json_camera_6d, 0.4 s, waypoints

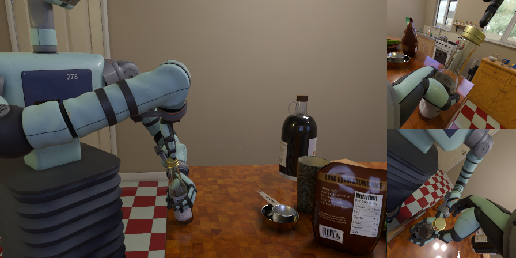R -54 50 696, 13 94 32, -20 -30 94, 48, tips 13 9 104, 18 70 105, 3 69 105. L -50 195 717, -41 64 -65, -88 -10 47, 5, tips 12 -28 101, 17 -49 102, 4 -43 98. Camera 429, 0 -97 -25
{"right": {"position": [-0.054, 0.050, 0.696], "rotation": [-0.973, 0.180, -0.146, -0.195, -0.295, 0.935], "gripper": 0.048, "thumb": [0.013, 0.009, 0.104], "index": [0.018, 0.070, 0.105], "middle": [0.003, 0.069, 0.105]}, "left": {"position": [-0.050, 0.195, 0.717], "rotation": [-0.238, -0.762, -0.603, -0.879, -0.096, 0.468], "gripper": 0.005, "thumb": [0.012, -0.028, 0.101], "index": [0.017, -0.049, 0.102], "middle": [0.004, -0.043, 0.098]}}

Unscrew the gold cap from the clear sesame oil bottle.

{"right": {"position": [-0.054, 0.075, 0.703], "rotation": [-0.969, 0.205, -0.136, -0.196, -0.311, 0.930], "gripper": 0.035, "thumb": [0.013, 0.015, 0.104], "index": [0.018, 0.062, 0.105], "middle": [0.003, 0.062, 0.105]}, "left": {"position": [-0.049, 0.197, 0.718], "rotation": [-0.241, -0.761, -0.603, -0.878, -0.094, 0.469], "gripper": 0.000, "thumb": [0.015, -0.056, 0.088], "index": [0.017, -0.035, 0.098], "middle": [0.004, -0.038, 0.094]}}
